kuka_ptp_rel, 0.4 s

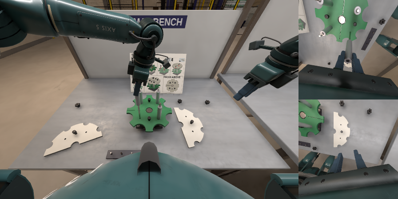R joints 109 78 -86 119 -77 100 19, 372 -331 307, 12 6 -99, 42 -91 0, 35. L joints 119 12 -110 92 -66 92 -18, 430 53 278, 0 26 -97, -100 0 0, 21. Torso joints 414. Base. Head 0 45. Camera 111 0 545, 71 0 -71, 0 -100 0

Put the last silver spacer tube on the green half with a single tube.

L: PTP_REL {A1 -5.53, A2 -0.66, A3 -3.34, A4 2.04, A5 -5.10, A6 -5.59, A7 2.77}
L: GRIP(0.3)
